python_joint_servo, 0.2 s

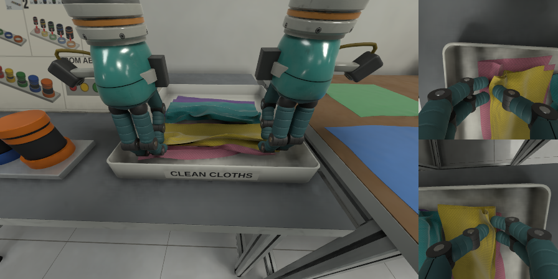R joints 80 51 -68 125 69 -90 -89, 384 -102 41, 11 0 -99, -99 1 -11, 4, tips 0 -8 144, 12 11 146, -12 17 145. L joints 89 51 -80 124 -105 82 92, 372 91 35, 6 0 -100, 100 -3 6, 4, tips 0 14 143, 12 -8 145, -12 -5 145. Torso joints 446. Base. Head 0 40. Camera 190 0 196, 77 0 -64, 0 -100 0
right.servo_j([1.399, 0.897, -1.194, 2.190, 1.205, -1.578, -1.558])
right.gripper.move(0.004)
right.move_thumb(0.000, -0.008, 0.144)
right.move_index(0.012, 0.011, 0.146)
right.move_middle(-0.012, 0.017, 0.145)
left.servo_j([1.561, 0.897, -1.389, 2.168, -1.840, 1.430, 1.604])
left.gripper.move(0.004)
left.move_thumb(0.000, 0.014, 0.143)
left.move_index(0.012, -0.008, 0.145)
left.move_middle(-0.012, -0.005, 0.145)
torso.move(0.446)
base.move(0.000, 0.000, 0.000)
head.move(0.001, 0.699)

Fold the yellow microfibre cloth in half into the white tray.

right.gripper.move(0.024)
right.move_thumb(0.000, -0.022, 0.145)
right.move_index(0.012, 0.020, 0.146)
right.move_middle(-0.012, 0.018, 0.146)
left.gripper.move(0.021)
left.move_thumb(0.000, 0.020, 0.146)
left.move_index(0.012, -0.018, 0.147)
left.move_middle(-0.012, -0.020, 0.146)
